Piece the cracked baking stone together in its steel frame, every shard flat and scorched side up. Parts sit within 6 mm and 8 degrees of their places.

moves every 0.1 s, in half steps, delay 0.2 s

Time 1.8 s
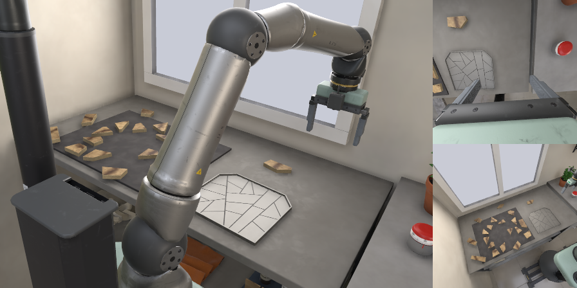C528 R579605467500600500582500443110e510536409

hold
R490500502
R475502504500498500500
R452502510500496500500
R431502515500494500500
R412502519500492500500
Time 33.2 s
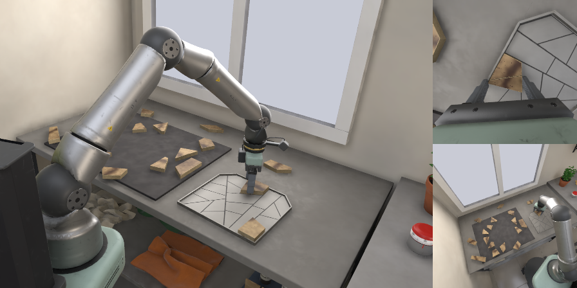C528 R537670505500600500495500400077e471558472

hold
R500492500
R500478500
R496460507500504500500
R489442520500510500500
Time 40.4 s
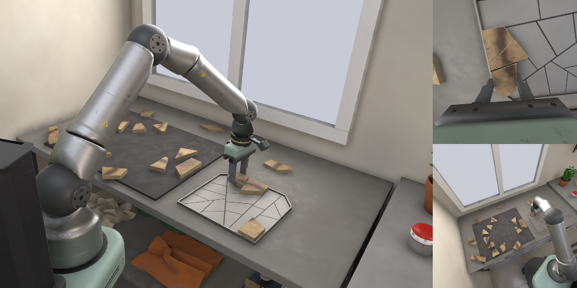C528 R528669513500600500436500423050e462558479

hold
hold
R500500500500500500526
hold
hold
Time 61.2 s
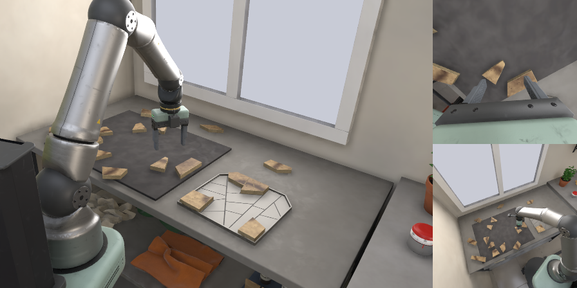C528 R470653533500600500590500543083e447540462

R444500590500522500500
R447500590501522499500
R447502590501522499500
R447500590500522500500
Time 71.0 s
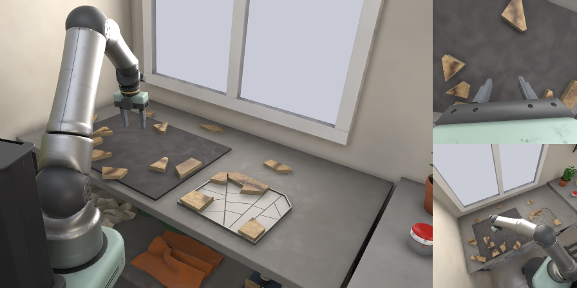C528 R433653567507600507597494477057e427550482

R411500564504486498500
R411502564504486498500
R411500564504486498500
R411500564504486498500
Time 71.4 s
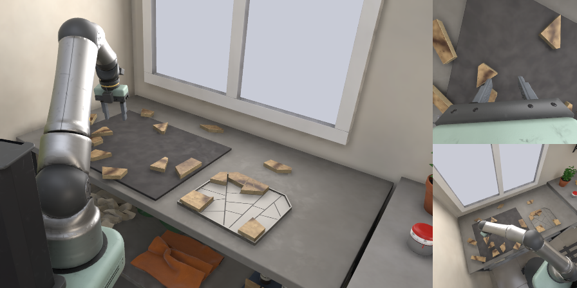C528 R414653581508599510599494487057e419559491

R412502566503488500500
R416506561503488500500
R423510557504488498500
R434516548504490498500
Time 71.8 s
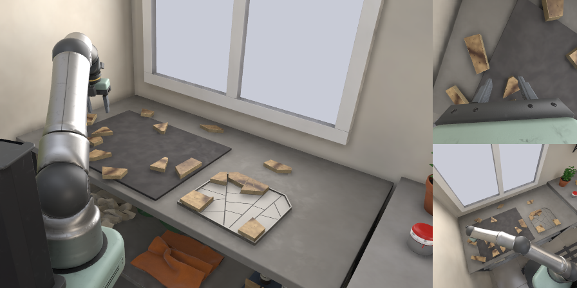C528 R394653595508599512600493496057e410574500

R452524537501492499500
R474528522
R491526510
R497516503
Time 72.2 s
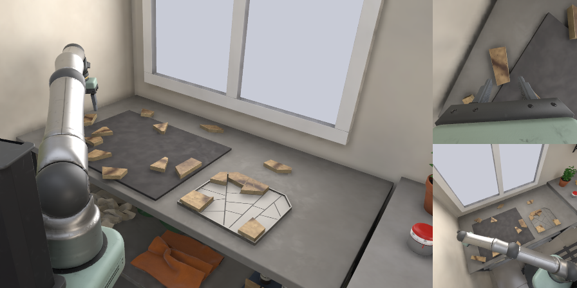C528 R381657604508599514600492503057e402597508

hold
hold
hold
hold
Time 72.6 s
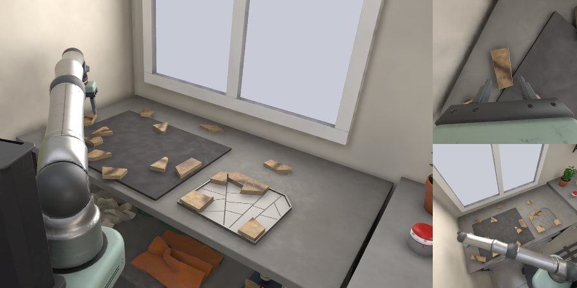C528 R381660605508599514600492503057e401602509

R500510500500496500497
R500522500500492500500
R501530501500492500500
R501530501
R500526500499498501500
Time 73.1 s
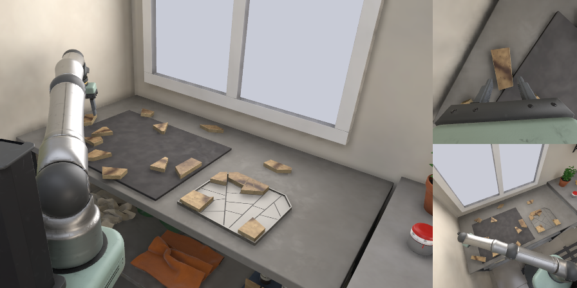C528 R381663605507599515599492506054e401601509

R500516500
R500508500500500500500
hold
hold
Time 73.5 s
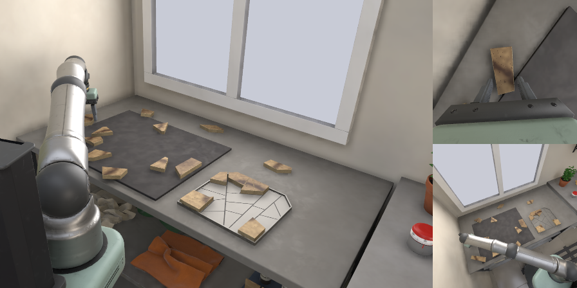C528 R381668605507599514599492509054e401603510

hold
R500500500500500500460
R499500501500500500460
R500500500500500500460
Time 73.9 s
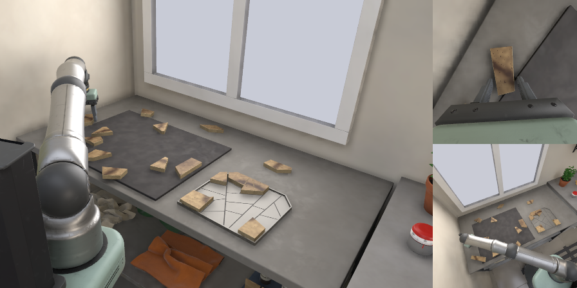C528 R381668605507599514599492508053e401603510

R500500500
R500490500
R500476500
R511458491
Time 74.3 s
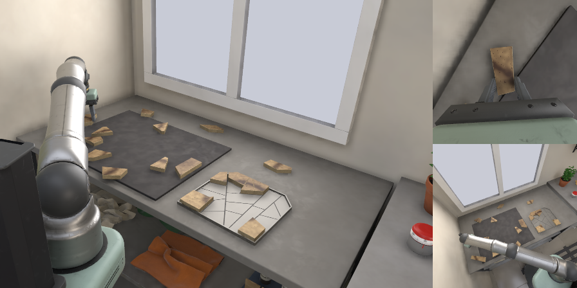C528 R381668605507599514599492508040e401603510

R530448479500504500500
R554450462501508501500
R574468446501510501500
R588482434501510501500
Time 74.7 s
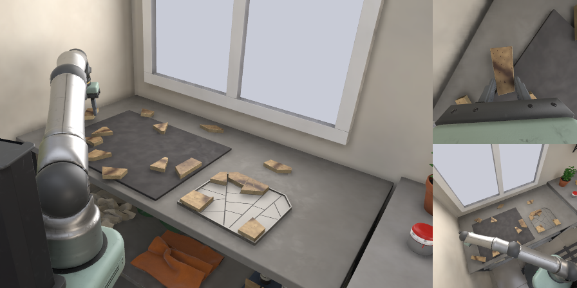C528 R385659602507599514599492506040e403594508

R592494433500512500500
R589498433499512501500
R588500434499512501500
R591498434500512500500
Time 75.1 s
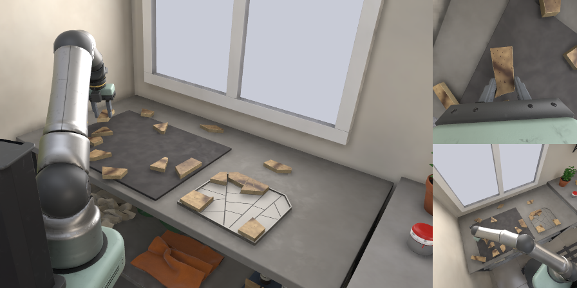C528 R404656588507599515600493498040e412568497

R591500434501512501500
R589500433501512501500
R591498434500510500500
R589498436500510500500
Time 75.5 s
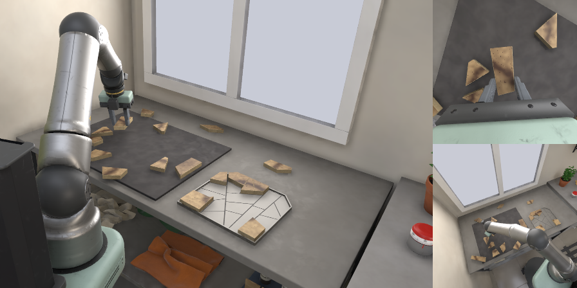C528 R424656573507599515599494489040e421555487

R589500436501512501500
R588500434501512501500
R588498434500512500500
R589498436500512500500
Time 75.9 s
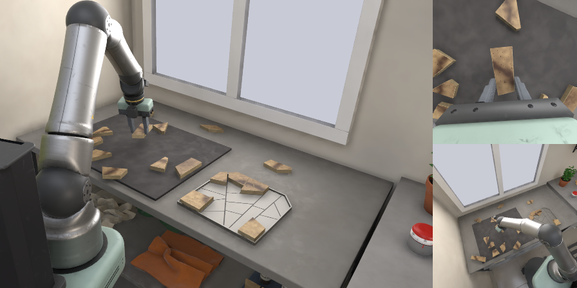C528 R444656559508598516598495480040e429547478

R589500436501512501500
R589500436501512501500
R591498434500512500500
R591498434500512500500
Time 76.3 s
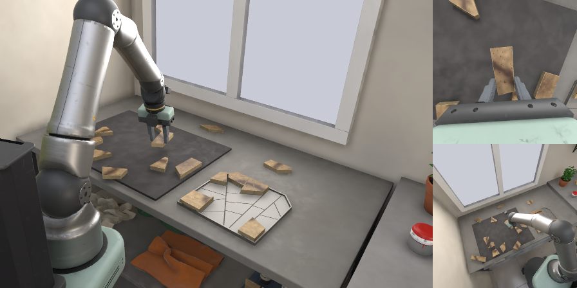C528 R463656545509598516596496472040e437542469

R589498436501512501500
R589500436501512501500
R589500436503510500500
R589500436501510499500
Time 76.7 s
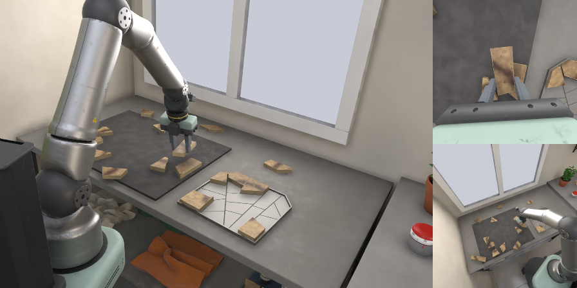C528 R483656530509598516593497463040e444539462

R591500434500512500500
R589500436501512501500
R591498434503512500500
R591498434501512499500
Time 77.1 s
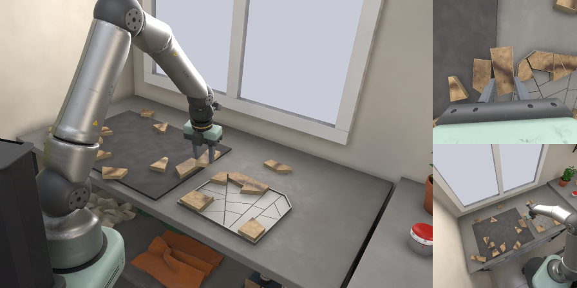C528 R503656516510598516589498455040e452538456

R589500436500512500500
R589500436501512501500
R589500433503512500500
R587504436503512500500
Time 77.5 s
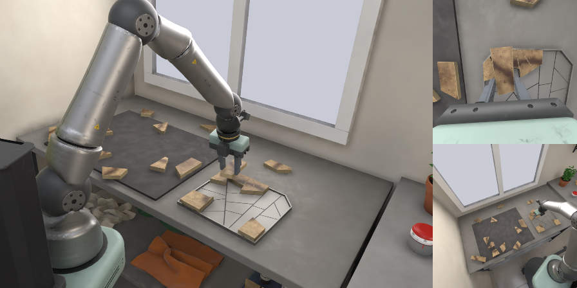C528 R523656501511598516585499447040e460539451

R580510443501510499500
R565518454501508499500
R548524466501506499500
R527526479500504500500
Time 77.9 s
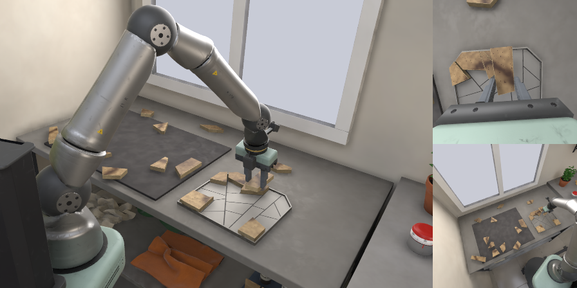C528 R541658488512598516580500441040e470543447

R511526491
R503516500
R500506500
hold
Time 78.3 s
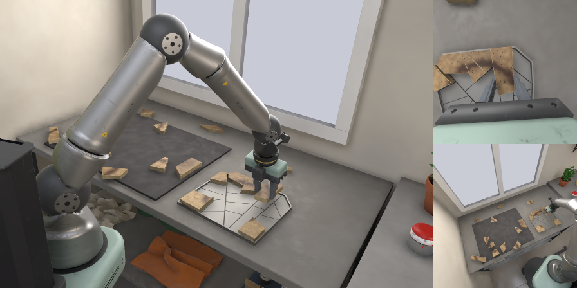C528 R546664484513598516579500439040e476546447

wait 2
R500502500
R500506500
R500512500500502500500
R499514499
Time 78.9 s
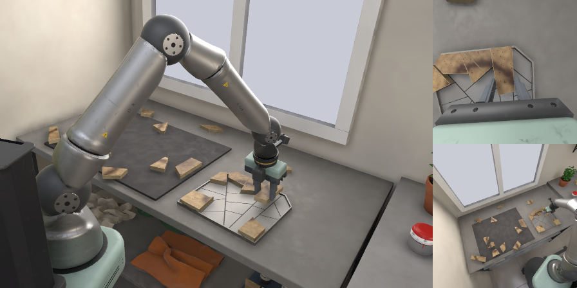C528 R546664484513598516579500439040e477547447

R500516500
R500514500
R499512504
R497508506
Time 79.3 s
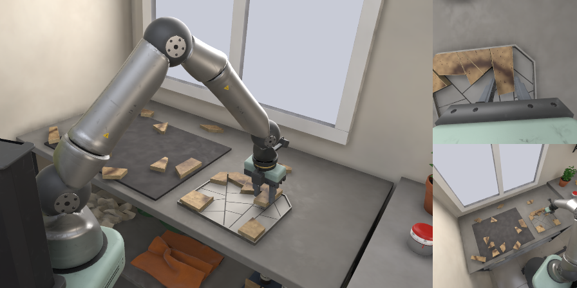C528 R546667484513598516578500438040e478548448

hold
R500500503
hold
hold
R500502500500500500519
